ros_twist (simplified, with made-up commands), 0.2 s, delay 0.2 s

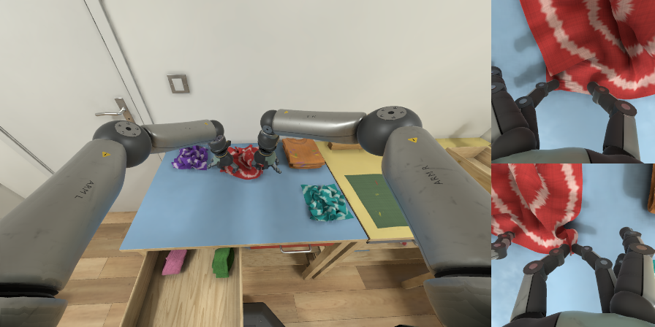R 696 -97 850, 31 0 -95, 0 -100 0, 0, tips 0 -14 146, 23 77 145, 0 4 148, -23 83 144. L 736 73 801, 26 -12 -96, -38 -93 1, 44, tips 0 32 145, 23 -102 129, 0 -30 147, -23 -103 129. Base. Camera 140 -2 1409, 72 -2 -69, -3 -100 0

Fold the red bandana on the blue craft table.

right_twist: {linear: {x: 0.000, y: 0.000, z: 0.000}, angular: {x: 0.00, y: 0.00, z: 0.00}}
right_gripper: {position: 0.000}
right_thumb: {thumb_x: 0.000, thumb_y: 0.000, thumb_z: 0.000}
right_index: {index_x: 0.000, index_y: 0.000, index_z: 0.000}
right_middle: {middle_x: 0.000, middle_y: 0.000, middle_z: 0.000}
right_ring: {ring_x: 0.000, ring_y: 0.000, ring_z: 0.000}
left_twist: {linear: {x: 0.003, y: 0.003, z: -0.010}, angular: {x: 0.00, y: 0.00, z: 0.00}}
left_gripper: {position: 0.044}
left_thumb: {thumb_x: 0.000, thumb_y: 0.000, thumb_z: 0.000}
left_index: {index_x: 0.000, index_y: 0.000, index_z: 0.000}
left_middle: {middle_x: 0.000, middle_y: 0.000, middle_z: 0.000}
left_ring: {ring_x: 0.000, ring_y: 0.000, ring_z: 0.000}
cmd_vel: {linear: {x: 0.000, y: 0.000}, angular: {z: 0.00}}
